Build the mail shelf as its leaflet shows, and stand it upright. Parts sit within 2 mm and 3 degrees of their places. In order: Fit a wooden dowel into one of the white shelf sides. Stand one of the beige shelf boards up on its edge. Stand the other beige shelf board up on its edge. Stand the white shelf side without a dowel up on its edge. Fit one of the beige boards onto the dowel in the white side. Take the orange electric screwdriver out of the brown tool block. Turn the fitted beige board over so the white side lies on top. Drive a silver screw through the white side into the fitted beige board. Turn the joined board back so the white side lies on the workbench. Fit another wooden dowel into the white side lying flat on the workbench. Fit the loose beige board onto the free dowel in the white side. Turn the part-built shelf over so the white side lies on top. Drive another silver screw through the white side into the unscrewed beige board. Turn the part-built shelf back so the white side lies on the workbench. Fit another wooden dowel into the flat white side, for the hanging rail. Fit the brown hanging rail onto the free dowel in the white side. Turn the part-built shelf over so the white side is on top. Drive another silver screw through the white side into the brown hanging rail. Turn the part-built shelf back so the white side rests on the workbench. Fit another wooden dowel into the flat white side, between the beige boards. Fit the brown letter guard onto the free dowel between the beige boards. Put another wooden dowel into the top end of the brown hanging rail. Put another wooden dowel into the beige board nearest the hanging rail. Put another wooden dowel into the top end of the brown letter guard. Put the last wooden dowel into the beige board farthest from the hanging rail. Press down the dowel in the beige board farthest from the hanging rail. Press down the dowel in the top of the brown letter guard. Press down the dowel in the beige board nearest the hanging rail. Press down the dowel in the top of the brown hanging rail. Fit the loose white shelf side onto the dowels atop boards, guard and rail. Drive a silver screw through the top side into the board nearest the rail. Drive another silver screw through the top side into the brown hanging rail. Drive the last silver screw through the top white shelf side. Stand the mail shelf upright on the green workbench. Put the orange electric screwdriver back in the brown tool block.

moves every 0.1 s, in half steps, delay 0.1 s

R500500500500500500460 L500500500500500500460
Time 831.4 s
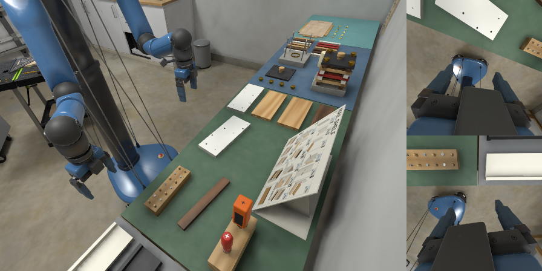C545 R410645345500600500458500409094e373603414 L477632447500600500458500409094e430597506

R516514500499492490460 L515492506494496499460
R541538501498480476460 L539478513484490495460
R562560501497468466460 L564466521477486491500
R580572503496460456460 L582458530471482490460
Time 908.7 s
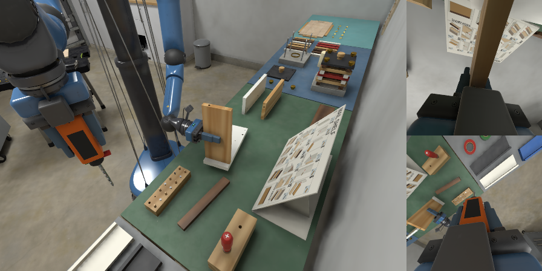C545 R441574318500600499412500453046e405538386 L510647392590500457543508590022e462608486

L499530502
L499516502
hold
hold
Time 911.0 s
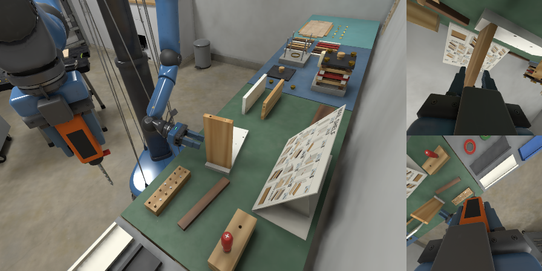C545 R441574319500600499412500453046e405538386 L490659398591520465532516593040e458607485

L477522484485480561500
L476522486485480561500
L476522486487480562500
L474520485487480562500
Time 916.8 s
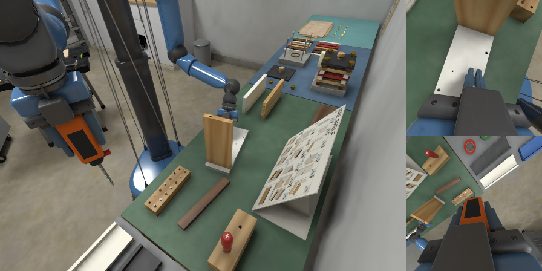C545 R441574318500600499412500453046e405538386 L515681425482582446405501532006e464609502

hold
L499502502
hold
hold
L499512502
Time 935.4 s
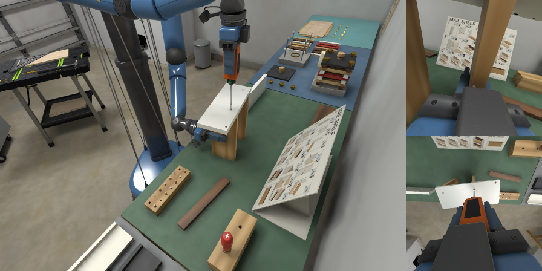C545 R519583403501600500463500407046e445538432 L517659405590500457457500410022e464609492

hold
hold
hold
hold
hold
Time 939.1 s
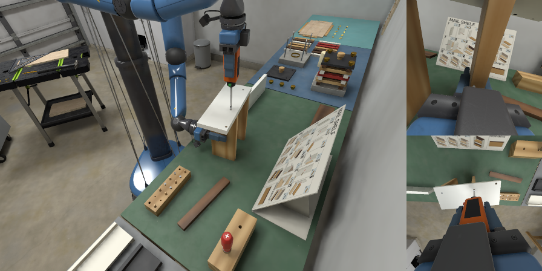C545 R519586403501600500464500407046e445538432 L517659405590500456456500410022e464609492

hold
R501542498
R501542498
hold
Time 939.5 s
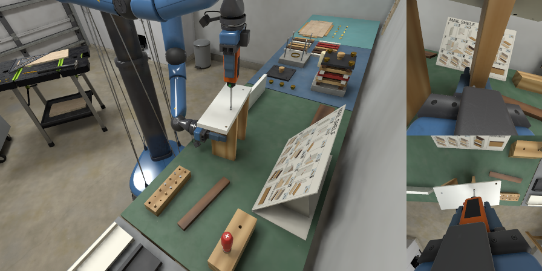C545 R519586403501600500464500407046e445538432 L517659405590500456456500410022e464609492

hold
R500542500
hold
hold
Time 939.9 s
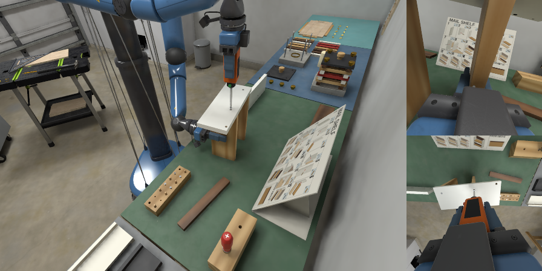C545 R519587403501600500464500407046e445539432 L517659405590500456456500410022e464609492

hold
R503542499
hold
R500542500
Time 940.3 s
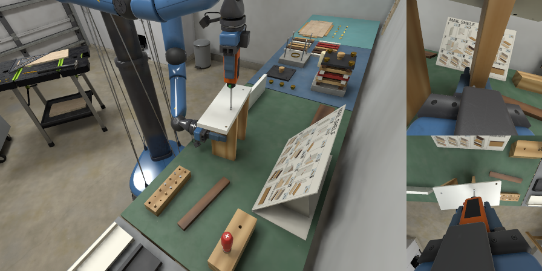C545 R519587403501600500464500407046e445538432 L517659405590500456456500410022e464609492

R500542500
hold
R501542498
R501542498
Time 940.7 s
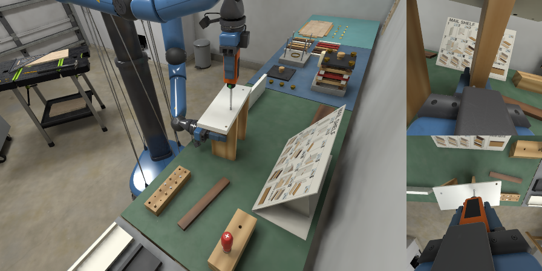C545 R519587403501600500464500407046e445539432 L517659405590500456456500410022e464609492

R501542498
hold
R500542500
R500542500
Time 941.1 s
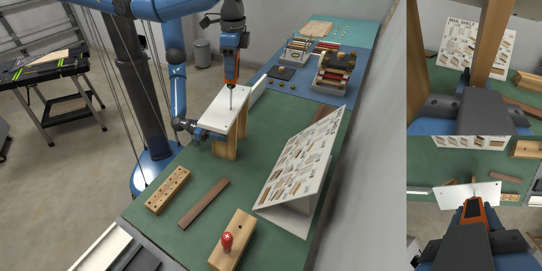C545 R519588403501600500465500407046e445539432 L517659405590500456456500410022e464609492

hold
R501544498
hold
L501500498
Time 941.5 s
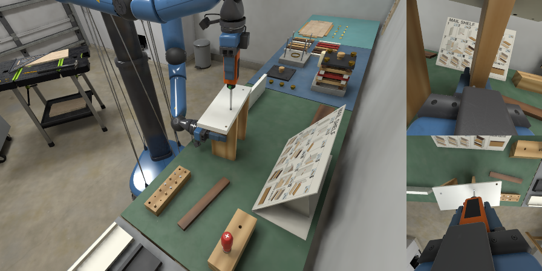C545 R519588403501600500465500406046e445539432 L517659405590500456456500410022e464609492

hold
R501544498
hold
hold
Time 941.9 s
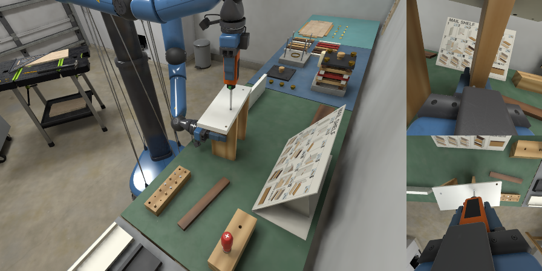C545 R519588403501600500465500406046e445539432 L517659405590499456456500410022e464609492

hold
R503544499
hold
hold
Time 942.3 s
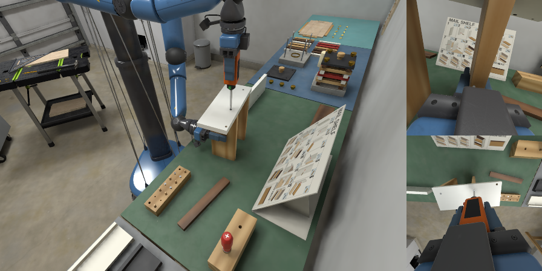C545 R519588403501600500465500406046e445539432 L517659405590499456456500410022e464609492

R501544498
hold
hold
hold
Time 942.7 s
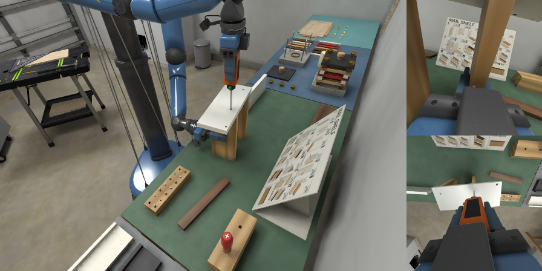C545 R519589403501600500465500406046e445539432 L517659405590499456456500410022e464609492

R501544498
hold
hold
hold
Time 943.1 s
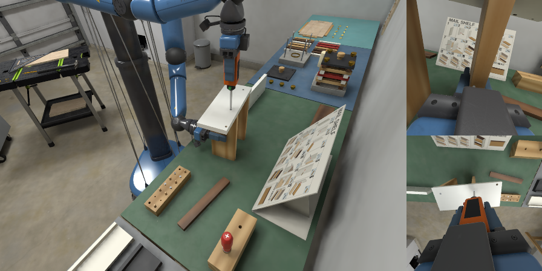C545 R519589403501600500465500406046e445539432 L517659405590499456456500410022e464609492

hold
hold
hold
R501544498
L501500498
hold
hold
R501546498
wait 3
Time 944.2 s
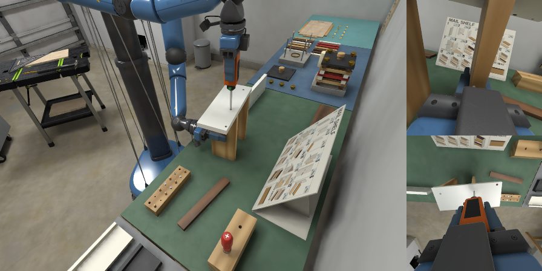C545 R519589403501600500465500406046e445539432 L517659405589499455455500411022e464609493

R501520498
R499494497
R495472493502506501500
R484456479501506503500 L500498500502498501500
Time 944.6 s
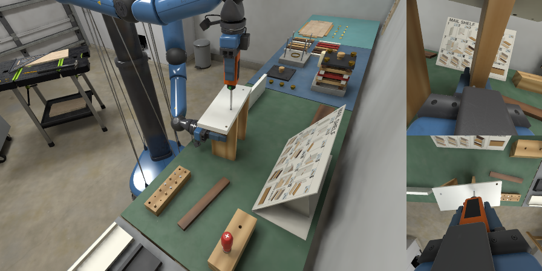C545 R519588403501600501463501407046e445540432 L517659405590500456456500410022e464609493

R460462449502510504500 L499480502508500498500
R439478423503516506500 L499464506518500492500
R428488409503520506500 L499468509534500481500
R427490404503522506500 L503486511550500474500
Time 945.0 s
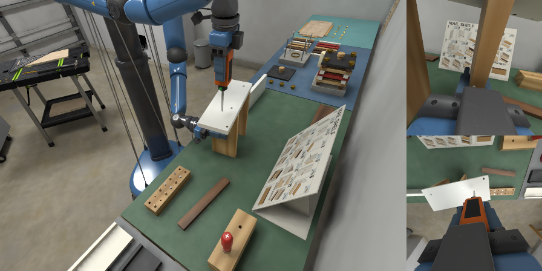C545 R510582390497600503454501411046e442539426 L517654405590502457457510410022e464609496

R425492403503520506500 L505494512556500472500
R426492406501520503500 L504496514554500471500
R425490410499520502500 L503494515554500471500
R422490411499520502500 L503490515554500471500
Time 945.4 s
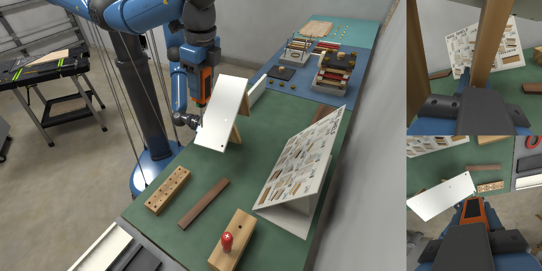C545 R495581370494600505442501419046e435540413 L518654407590501457462550422022e464609500

R420488411499522502500 L503488515553500473500
R418488415498522499500 L504488516553498473500
R417486417498520499500 L504488516553498473500
R414488417497520498500 L504486514553500473500
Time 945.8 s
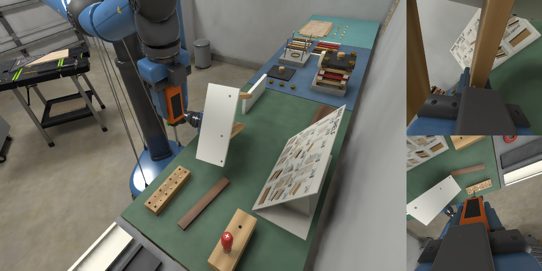C545 R478579350495600506429500429046e426539402 L520653410590501457477585453022e464609503

R413486419495520497500 L504484514553500473500
R410486424495520497500 L503480515550500474500
R409482426495520497500 L503478515550500474500
R410484431493520496500 L503478515550500474500
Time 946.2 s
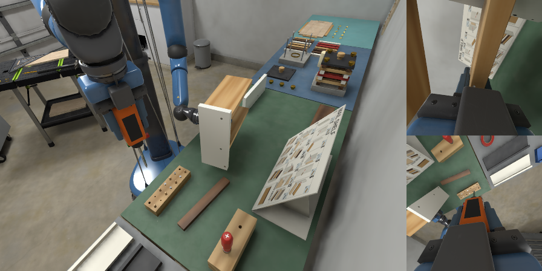C545 R459577332497600504419500441046e415538393 L521650413591501458497600496022e463609507

R426486448493516496500 L503476515548500473500
R448490465495510497500 L504476516548500473500
R474492485498506499500 L504476516549500475500
R494494499 L505476515549500475500
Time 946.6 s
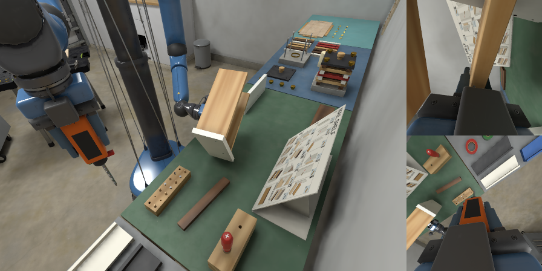C545 R442574318501600500412501452046e405538387 L522646416590500457521588544022e463609512

L504480516549500475500
R500496504 L504484516547500474500
L504492514547500474500
L504500514550500474500
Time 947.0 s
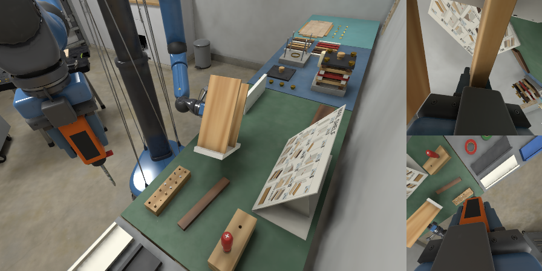C545 R442574318500600500412500452046e405537386 L523643419590500457534560572022e462608516

L503514515549500475500
L503528515546500476500
L503534511540502479500
L502534508530502485500
